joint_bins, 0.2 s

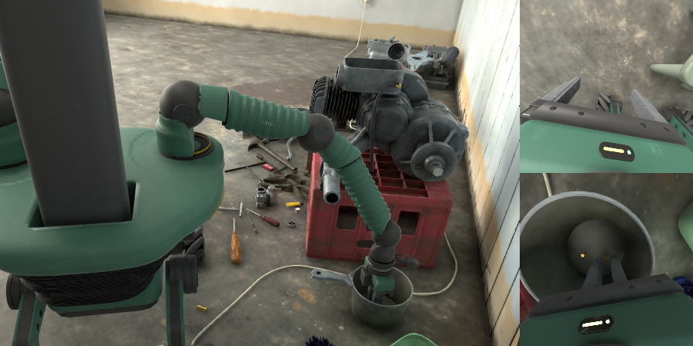R joints 92 97 -27 54 49 36 -37, -79 -685 40, 0 -3 -100, -100 6 0, 20. L joints 5 41 1 127 -2 12 -3, 389 224 260, 0 0 -100, 0 -100 0, 110. Torso joints 107. Base. Camera -936 -197 1036, 84 -15 -52, -16 -99 3

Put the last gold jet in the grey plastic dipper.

128 128 128 128 128 128 128 57 128 128 128 128 128 128 128 255 128 128 128 128
